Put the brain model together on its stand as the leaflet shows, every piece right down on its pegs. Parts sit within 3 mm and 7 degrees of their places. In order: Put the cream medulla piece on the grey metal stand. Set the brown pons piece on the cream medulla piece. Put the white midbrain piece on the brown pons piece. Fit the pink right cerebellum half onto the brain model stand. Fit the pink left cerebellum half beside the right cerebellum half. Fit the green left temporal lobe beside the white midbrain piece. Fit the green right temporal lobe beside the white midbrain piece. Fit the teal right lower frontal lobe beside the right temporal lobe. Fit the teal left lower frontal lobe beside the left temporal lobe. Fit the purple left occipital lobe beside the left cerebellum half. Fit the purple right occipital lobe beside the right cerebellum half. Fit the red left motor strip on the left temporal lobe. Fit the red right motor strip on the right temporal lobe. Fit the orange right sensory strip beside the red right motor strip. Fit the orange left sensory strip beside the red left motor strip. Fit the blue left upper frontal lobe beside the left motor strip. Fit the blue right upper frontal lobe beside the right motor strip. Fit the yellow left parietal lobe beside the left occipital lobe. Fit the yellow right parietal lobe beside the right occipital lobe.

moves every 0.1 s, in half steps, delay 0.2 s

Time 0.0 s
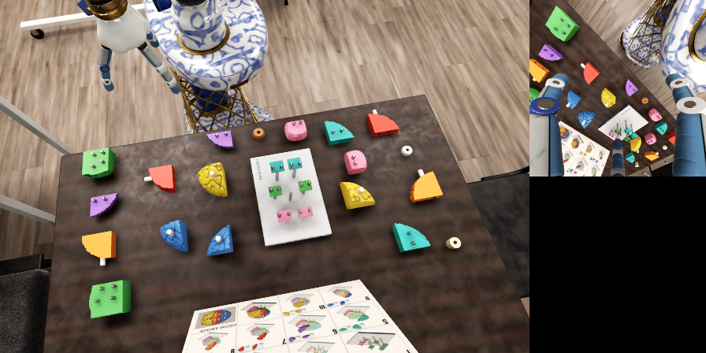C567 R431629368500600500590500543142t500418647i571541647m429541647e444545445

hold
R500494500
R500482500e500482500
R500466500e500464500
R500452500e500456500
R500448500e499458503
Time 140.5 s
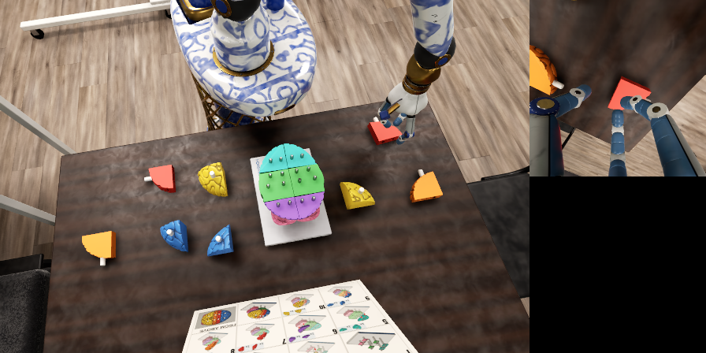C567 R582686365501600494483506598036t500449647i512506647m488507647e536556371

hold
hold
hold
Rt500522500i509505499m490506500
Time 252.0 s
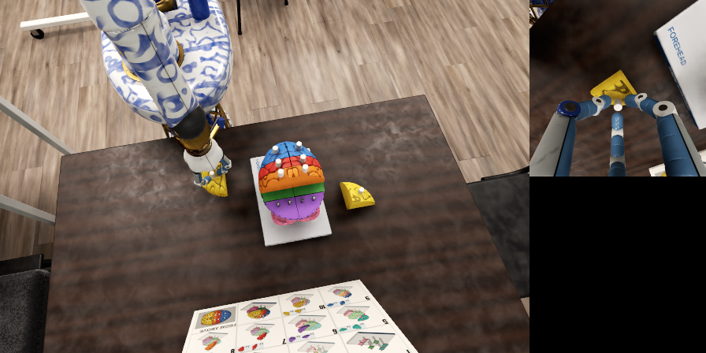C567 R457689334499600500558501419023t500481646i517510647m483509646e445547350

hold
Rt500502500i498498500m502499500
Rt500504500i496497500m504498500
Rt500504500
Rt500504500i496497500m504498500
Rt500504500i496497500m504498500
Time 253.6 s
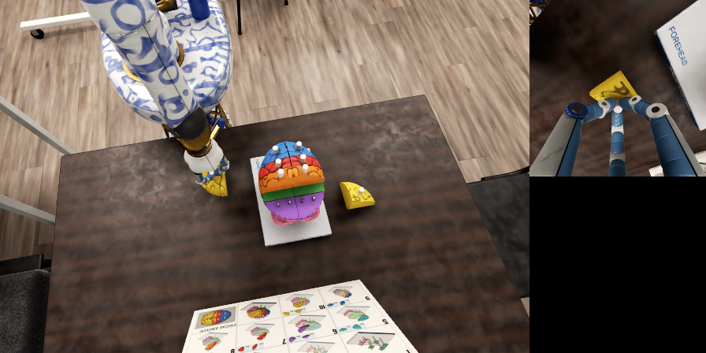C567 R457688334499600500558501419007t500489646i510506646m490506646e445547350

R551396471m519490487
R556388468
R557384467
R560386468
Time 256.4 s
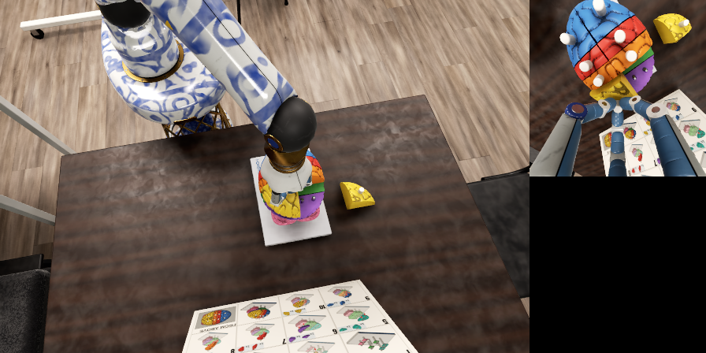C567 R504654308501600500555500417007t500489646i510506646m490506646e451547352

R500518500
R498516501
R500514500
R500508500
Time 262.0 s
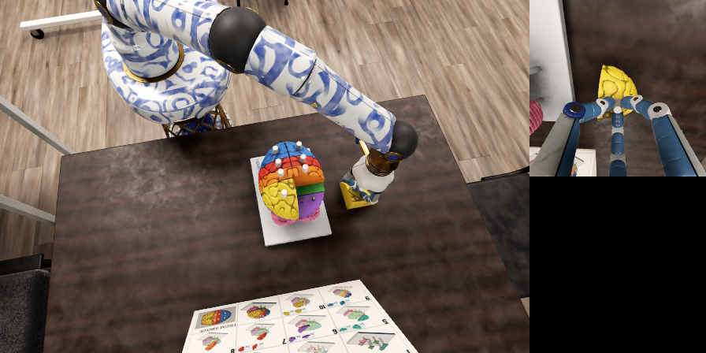C567 R555690320501600500597499474011t500487646i511507647m487507647e487593349

Rt500508494i488493492m514492492
Rt500513491i483490487m520489488
Rt500510495i487493492m515492492
R500496500t500510495m514492492
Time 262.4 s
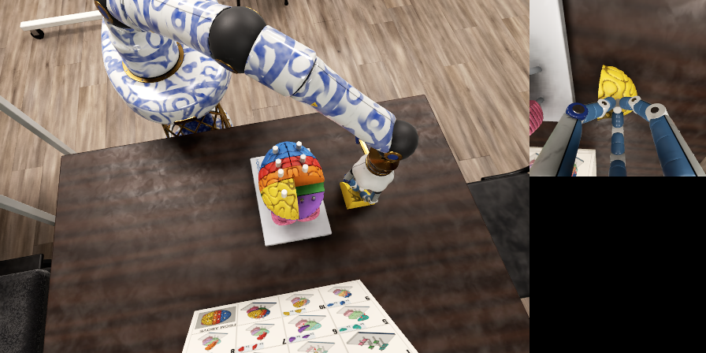C567 R555690320501600500597499474009t500488646i510505646m488507646e487593349

R499484498
R497466499500502500500
R489440498500512500500
R482416495500524500500i486493492
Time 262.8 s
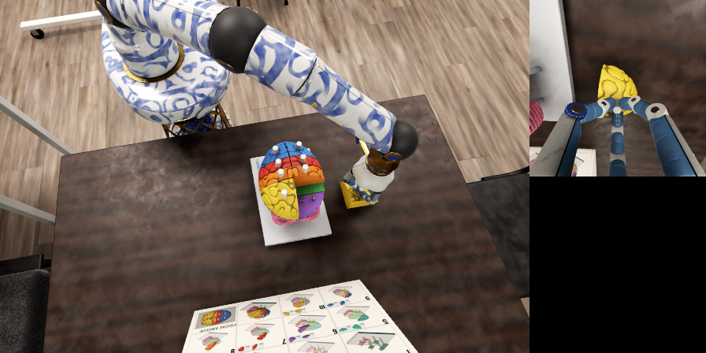C567 R555689320501600500597499474007t500488646i509505646m489506646e486592349

R476392492501532502500t500512493i484492490m516491490
R470380491501538502500t500514492i482491488m518490488
R463378488501548502500t500515492m519489488
R458378487503556501500
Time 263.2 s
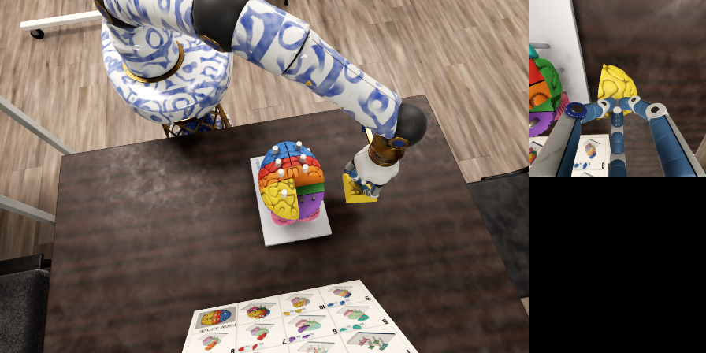C567 R552673319501600499591499460007t500488646i509505646m489506646e482579350

R458382487503558501500
R457388485501558502500
R457408485501558502500
R454430485501560502500
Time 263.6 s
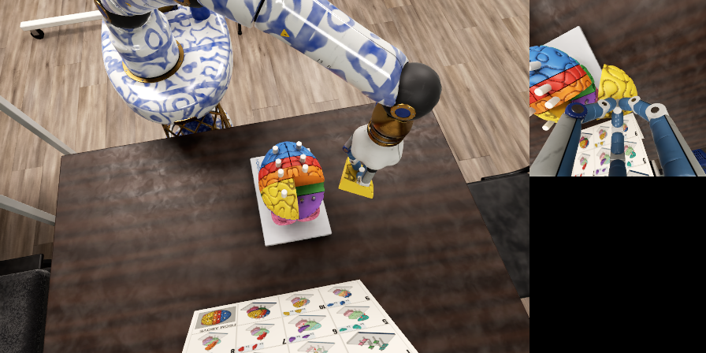C567 R543647316501600500570499428007t500489645i509505646m489506646e473563353

R450456483501566502500
R447478482501570502500
R447502482501570502500
R448522484500568500500
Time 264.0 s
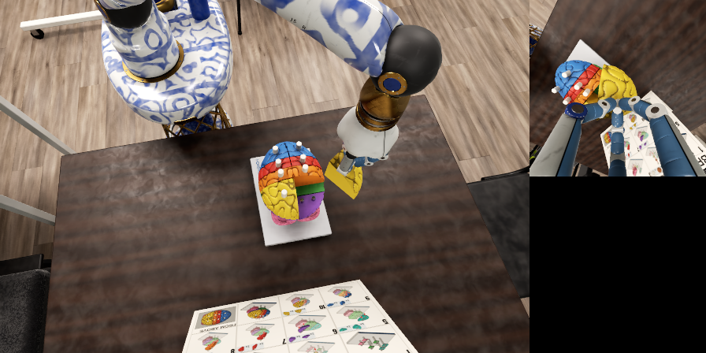C567 R534632313500600499531499405007t500489646i509505646m489506646e466554357

R458546487500556500500
R469562489500540500500e494504487
R484570494501522502500
R493566497
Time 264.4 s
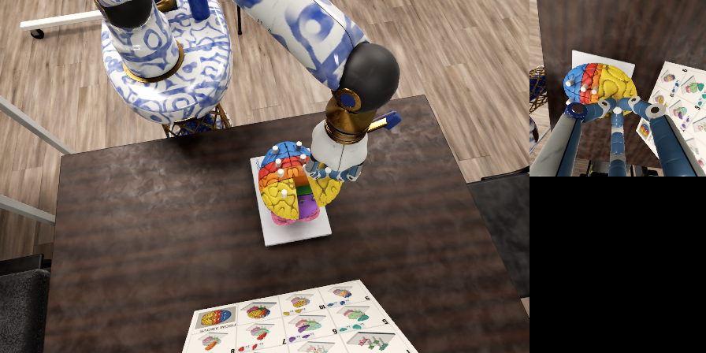C567 R523637310500600500483500401007t500489646i509505646m489506646e462550358

R501548502
R501526502
R498512501
hold
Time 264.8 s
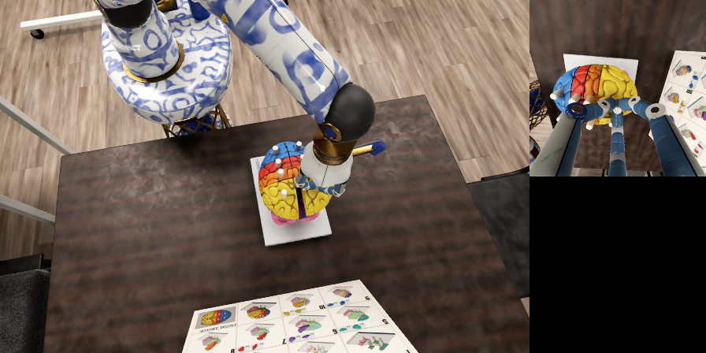C567 R521650309499600500474500403007t500489646i509505646m489506646e464553355

hold
hold
hold
R494500502500498500500
R486504504500496500500
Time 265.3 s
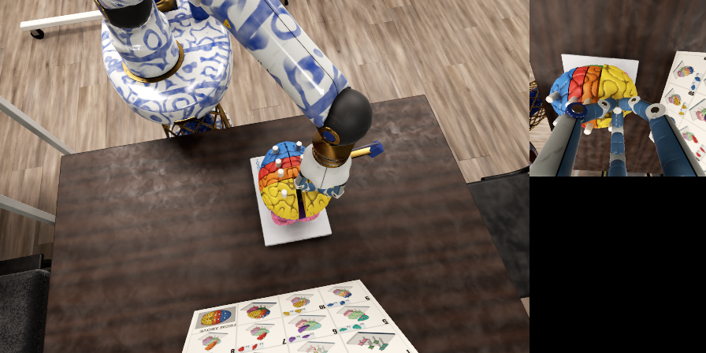C567 R521652309499600500474500403007t500489646i509505646m489506646e464554355

R484504505
R489504505501498502500
R494508502
R498514501
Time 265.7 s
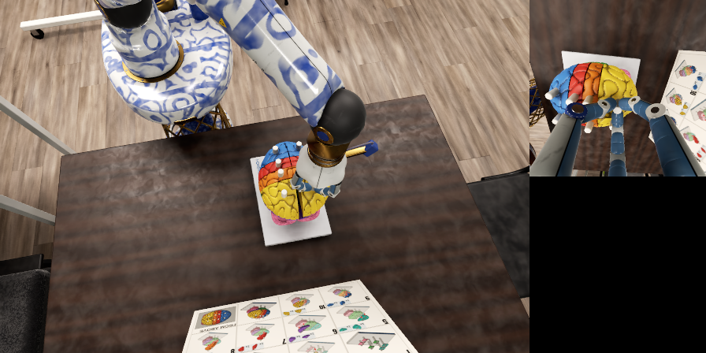C567 R519653310499600500476500403007t500489646i509505646m489506646e463552355

R498516501
R498518501
R498516501
R500514500
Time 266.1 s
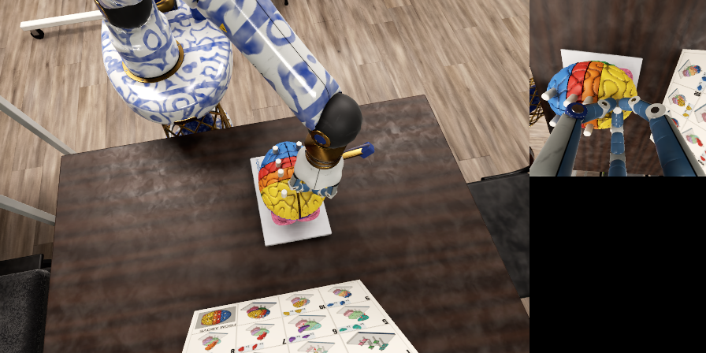C567 R518656310499600500476500403007t500489646i509505646m489506646e463553354

R500508500
hold
hold
hold
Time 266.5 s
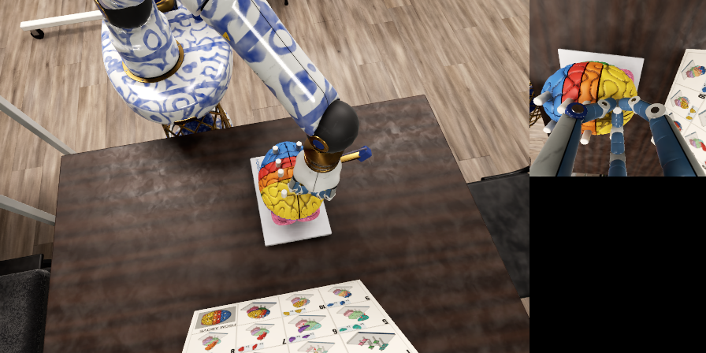C567 R518659310499600500476500403007t500489646i509505646m489506646e464555353

hold
Rt500507496i490495495m510494495
Rt500499500i499500500m501500500
R500498500i501500500m499500500
R500496500t500499500i501501500m499501500
R500496500t500499499i502501499m498501499
R500494500t500498499i502501499m498501499
R500486500t500491500i509505500m493504500
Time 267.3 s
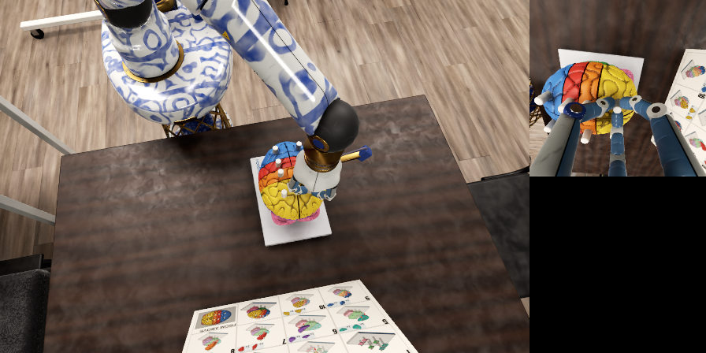C567 R518659310499600500476500403011t500487646i511506647m487507647e464554354

R498474501t500489501i510506501m492505501
R497450502
R493430507
R475430521m499501500
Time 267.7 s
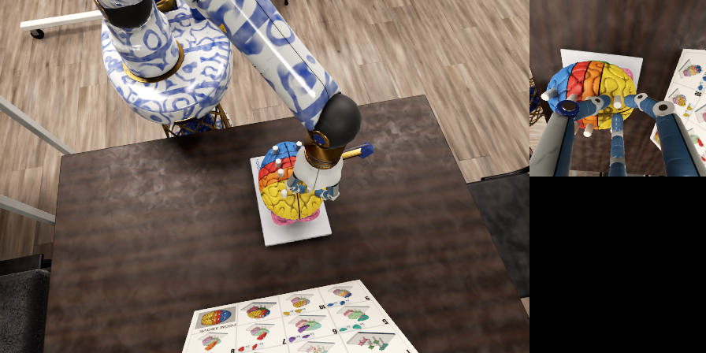C567 R518654310499600500476500403028t500478646i519510646m480511646e463553354

R454442540
R436448556500500500500
R427452567
R432464564500500500500
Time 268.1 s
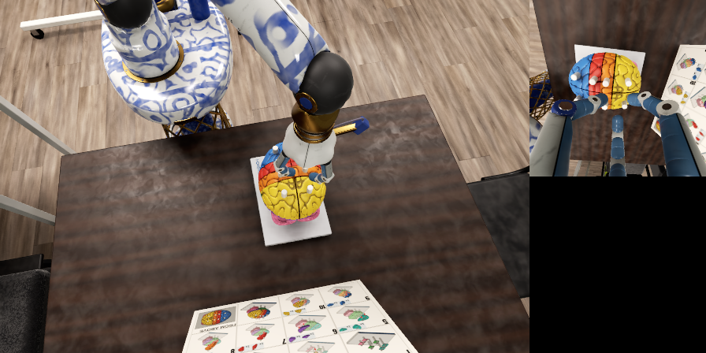C567 R511641316499600500476500403033t500475646i521512647m479512647e456544361

R443478552
R461492535
R474500522503500501500
R488502510
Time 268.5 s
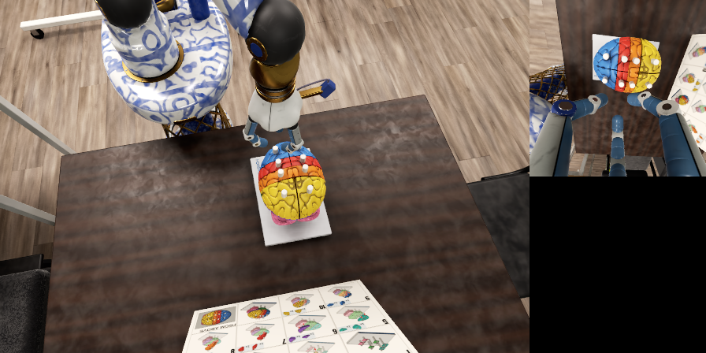C567 R498634329500600499476499403033t500475646i521512647m479512647e443533376

hold
hold
hold
hold
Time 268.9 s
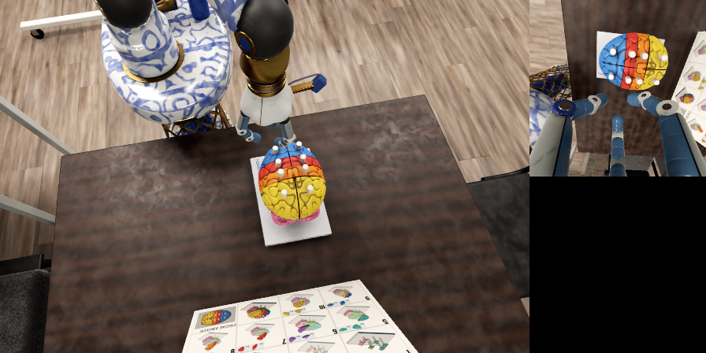C567 R496634330500600500476500403033t500475646i521512647m479512647e442532377

hold
hold
hold
hold
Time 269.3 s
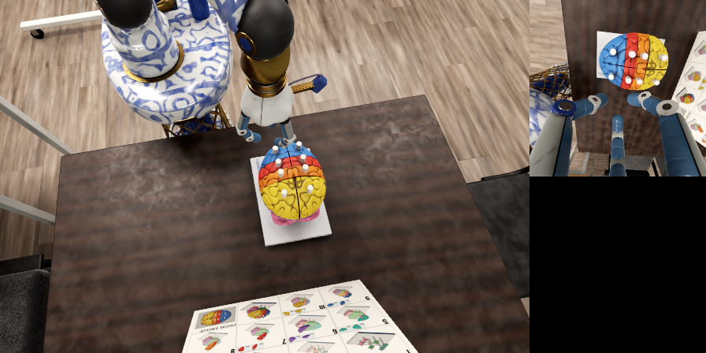C567 R496634330500600500476500403033t500475646i521512647m479512647e442532377

hold
hold
hold
hold
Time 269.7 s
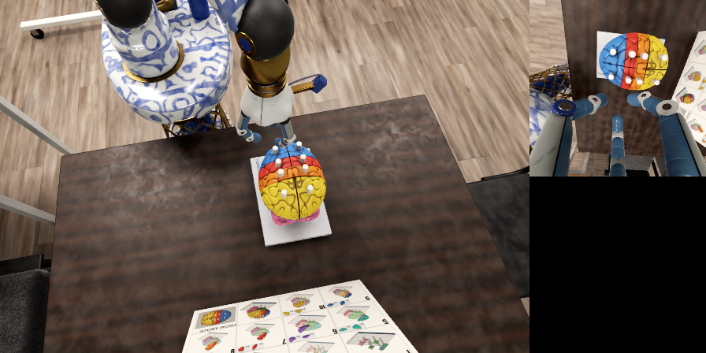C567 R496634330500600500476500403033t500475646i521512647m479512647e442532377

done
